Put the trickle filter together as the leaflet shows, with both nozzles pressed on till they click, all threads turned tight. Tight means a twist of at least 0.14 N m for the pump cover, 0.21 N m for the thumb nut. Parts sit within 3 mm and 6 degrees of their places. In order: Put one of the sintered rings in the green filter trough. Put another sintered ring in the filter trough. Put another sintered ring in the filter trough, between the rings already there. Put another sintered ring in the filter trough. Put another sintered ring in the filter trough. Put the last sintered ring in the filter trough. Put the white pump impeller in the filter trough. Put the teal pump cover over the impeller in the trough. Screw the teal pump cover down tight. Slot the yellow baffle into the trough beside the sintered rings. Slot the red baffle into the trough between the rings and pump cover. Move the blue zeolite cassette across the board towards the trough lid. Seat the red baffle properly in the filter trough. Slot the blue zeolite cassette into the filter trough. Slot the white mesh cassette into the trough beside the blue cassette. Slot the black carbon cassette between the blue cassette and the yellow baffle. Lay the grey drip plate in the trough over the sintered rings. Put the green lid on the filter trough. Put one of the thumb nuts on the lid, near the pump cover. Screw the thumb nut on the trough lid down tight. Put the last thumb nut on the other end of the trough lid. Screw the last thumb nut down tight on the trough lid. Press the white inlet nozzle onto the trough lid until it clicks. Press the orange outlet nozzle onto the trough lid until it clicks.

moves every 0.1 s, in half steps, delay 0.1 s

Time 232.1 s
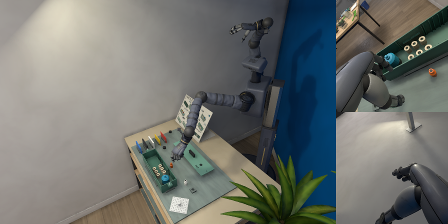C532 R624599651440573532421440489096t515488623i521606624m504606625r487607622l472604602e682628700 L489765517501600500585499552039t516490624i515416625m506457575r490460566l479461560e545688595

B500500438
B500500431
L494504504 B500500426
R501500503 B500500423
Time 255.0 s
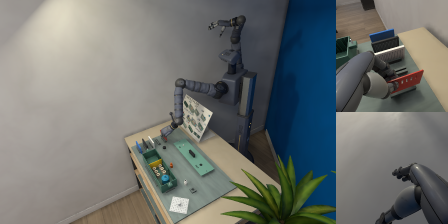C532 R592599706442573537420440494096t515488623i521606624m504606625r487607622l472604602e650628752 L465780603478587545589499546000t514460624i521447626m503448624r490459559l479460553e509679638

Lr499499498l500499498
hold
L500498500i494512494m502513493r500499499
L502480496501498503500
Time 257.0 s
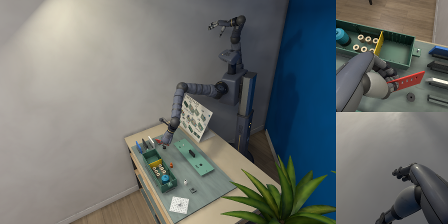C532 R592599706442573537420440494096t515488623i521606624m504606625r487607622l472604602e650628752 L465765558475582551543462582000t514461624i523447625m503448624r490457556l478458551e512681620

L502494451494470489500e494522499
L502494451491468490500e494522499
L502494451488468493500
L502496451487468494500
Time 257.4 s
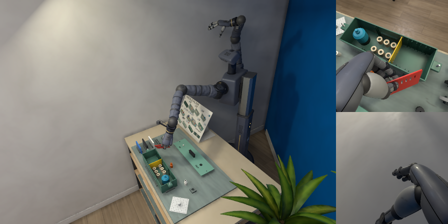C532 R592599706442573537420440494096t515488623i521606624m504606625r487607622l472604602e650628752 L465764547472587541521464591000t514461624i522447626m502448624r490457556l478458551e510686620

L502494451486468496500
L504494451486470498500
L503496453486470498500
L501496452482470501500t505474488i498517492m503511494
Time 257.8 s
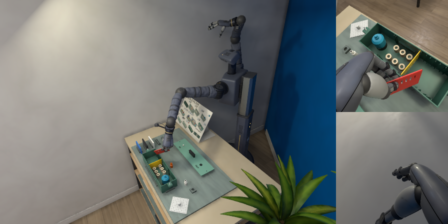C532 R592599706442573537420440494096t515488623i521606624m504606625r487607622l472604602e650628752 L466763534467591523495474596000t514461624i522447626m502448624r490457556l478458551e508695621

L503494449480468502500
L504494434474462509500
L504496417466456514500
L504504410463458519500e506570472
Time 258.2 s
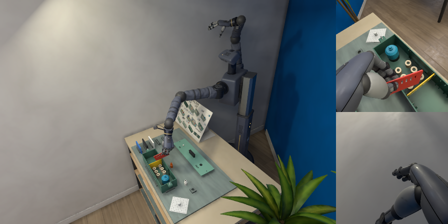C532 R592599706442573537420440494096t515488623i521606624m504606625r487607622l472604602e650628752 L466762521460592498470490595000t514461624i522447625m503448624r490457556l478458551e508706619

L502510414466466522500
L504516436479478519500
L503520462490488513500
L503514484
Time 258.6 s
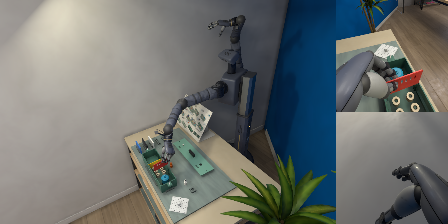C532 R591599706442573537420440494096t515488623i521606624m504606625r487607622l472604602e650627752 L466764504452583471451503587000t514461624i522447625m503448624r490457556l478458551e511718612

L501506498498498504500
hold
L499498502500500500500
hold
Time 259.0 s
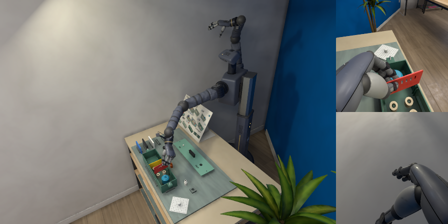C532 R592599706442573537420440494096t515488623i521606624m504606625r487607622l472604602e650627752 L466766502451581469450503586000t514461624i522447625m503448624r490457556l478458551e511718612

Lt504474488m502511494
L502500501495506502500
L503500499489514504500
L502502501489516506500t503474488m498509496
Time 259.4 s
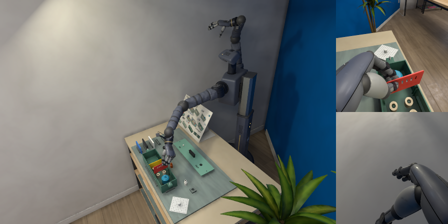C532 R592599706442573537420440494096t515488623i521606624m504606625r487607622l472604602e650627752 L466766502450581469451504587000t514461624i522447625m507448624r490457556l478458551e511718612

L503500499491512505500
L503500499495506502500
L503500499497502501500i498516493m499511494
hold
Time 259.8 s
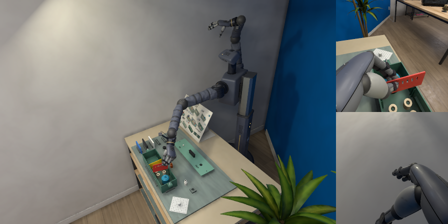C532 R592599706442573537420440494096t515488623i521606624m504606625r487607622l472604602e650627752 L467766502445577468459508591000t514460624i522447625m506447625r490457556l478458551e510715614

hold
L499498502505488498500
L498498504509476495500
L499502502507480494500
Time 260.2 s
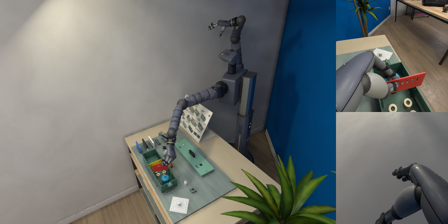C532 R592599706442573537420440494096t515488623i521606624m504606625r487607622l472604602e650627752 L467766502446578468456507590000t514460624i521448625m508447625r490457556l478458551e510716614

L500508500
L503512499
L504512502
L508510506
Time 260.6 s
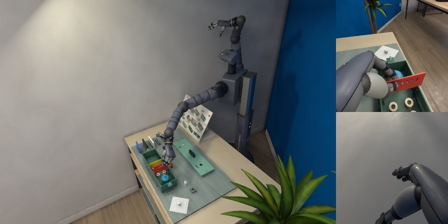C532 R591599706442573537420440494096t515488623i521606624m504606625r487607622l472604602e650627752 L467767502451580466449505586000t514460624i521448625m508447625r490457556l478458551e511721613

L510506507
L507504505
L504504502501500498500t504474488i499515493m498512493
L500508500502500496500
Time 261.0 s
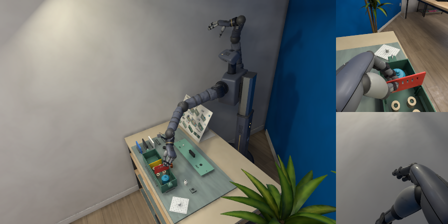C532 R592599706442573537420440494096t515488623i521606624m504606625r487607622l472604602e650627752 L468769503451580466449505586000t514461624i521448625m508447625r490457556l478458551e511721615

L498512499502500494500
L494516498503500493500
L495516496504500491500t504474488i497513494m496513493
L497510497
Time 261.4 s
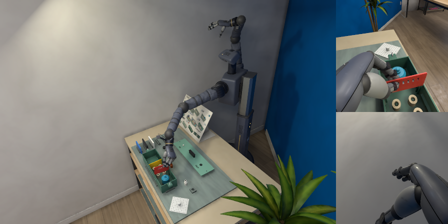C532 R592599706442573537420440494096t515488623i521606624m504606625r487607622l472604602e650627752 L468772503454582467449506586000t515461624i524448625m509447625r490457556l478458551e512723613

hold
hold
hold
L494492499
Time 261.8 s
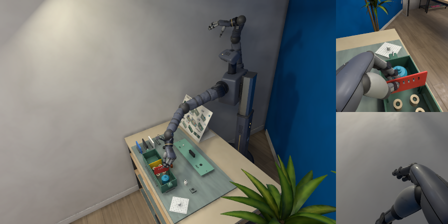C532 R592599707442573537420440494096t515488623i521606624m504606625r487607622l472604602e650627752 L468772503456584468449506586000t515461624i526449625m509447625r490457556l478458551e512724611

L494476499e494478504
L496468498
L500466500
L502476501
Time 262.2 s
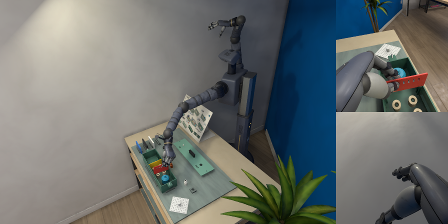C532 R591599706442573537420440494096t515488623i521606624m504606625r487607622l472604602e650628752 L467769503456584468449506586000t515461624i526449625m509447625r490457556l478458551e511721612

hold
Lt505474488m496514491
hold
hold
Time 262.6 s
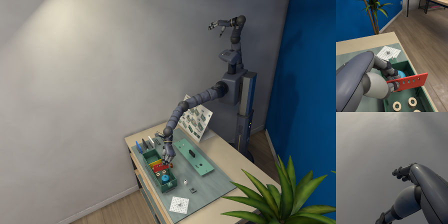C532 R592599706442573537420440494096t515488623i521606624m504606625r487607622l472604602e650628752 L467765503456584468449506586000t515461624i526449625m509447625r490457556l478458551e511719612

hold
L497496501505496493500
L494494499511494485500
L493494497512492483500
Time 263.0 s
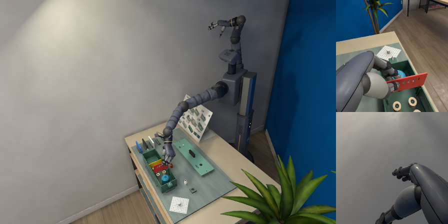C532 R592599706442573537420440494096t515488623i521606624m504606625r487607622l472604602e650628752 L467765503459586469448506585000t515461624i526449625m508447625r490457556l478458551e512719609

L495496496508492486500
L499496497504496491500
hold
hold
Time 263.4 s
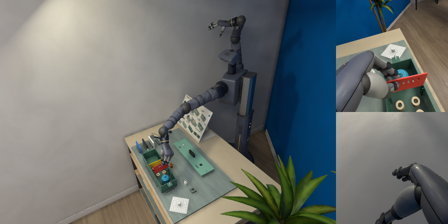C532 R592599706442573537420440494096t515488623i521606624m504606625r487607622l472604602e650628752 L466765502468591472445506583000t515461624i526449625m508447625r490457556l478458551e515719603

hold
hold
hold
L502504501501500503500t506474488i494513494m497514492
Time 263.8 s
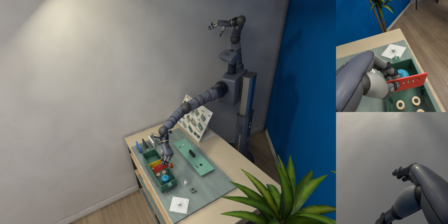C532 R592599706442573537420440494096t515488623i521606624m504606625r487607622l472604602e650628752 L466765502468591472445506583000t515461624i526449625m508447625r490457556l478458551e515719603

L504508502
L502512501
L498514499
L493510495
